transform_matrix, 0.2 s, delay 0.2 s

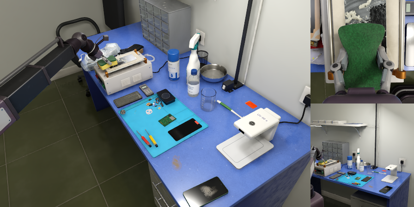R 768 560 158, 57 0 -82, 2 -100 1, 42. Camera 486 -545 791, 33 68 -66, 86 -50 -8
matrix: 0.818 0.019 0.575 0.768 0.020 -1.000 0.005 0.560 0.575 0.008 -0.818 0.158; gripper: 0.042

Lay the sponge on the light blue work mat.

matrix: 0.820 0.020 0.572 0.753 0.020 -1.000 0.007 0.555 0.572 0.006 -0.820 0.157; gripper: 0.040
